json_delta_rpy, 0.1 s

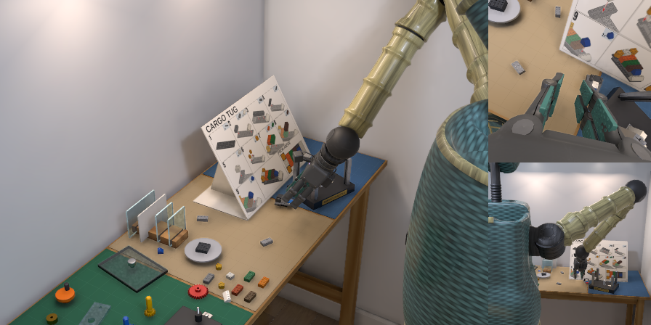R 625 -322 86, 53 11 -84, 21 -98 0, 32. Base. Camera -68 1049 1116, 45 -73 -52, -85 -53 0

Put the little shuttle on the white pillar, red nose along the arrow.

{"arm": {"position": {"x": 5.0, "y": -4.3, "z": 0.9}, "rotation": {"roll": -0.3, "pitch": 1.5, "yaw": -0.5}}}
